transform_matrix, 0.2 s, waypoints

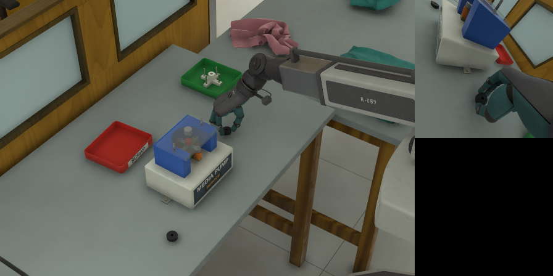R 670 -35 28, 0 0 -100, 68 73 0, 22, tips 14 29 122, 24 65 123, 6 67 123, -8 29 64, -17 31 56. Base. Camera -139 1199 1337, 43 -60 -67, -82 -57 -2
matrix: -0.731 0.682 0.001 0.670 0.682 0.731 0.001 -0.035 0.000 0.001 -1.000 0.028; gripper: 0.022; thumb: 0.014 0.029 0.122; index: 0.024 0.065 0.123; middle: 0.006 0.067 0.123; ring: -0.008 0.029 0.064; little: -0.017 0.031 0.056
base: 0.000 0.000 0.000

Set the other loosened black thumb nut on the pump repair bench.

matrix: -0.730 0.683 0.000 0.670 0.683 0.730 0.001 -0.035 0.001 0.000 -1.000 0.019; gripper: 0.008; thumb: 0.015 0.031 0.121; index: 0.024 0.064 0.123; middle: 0.006 0.066 0.122; little: -0.016 0.031 0.057
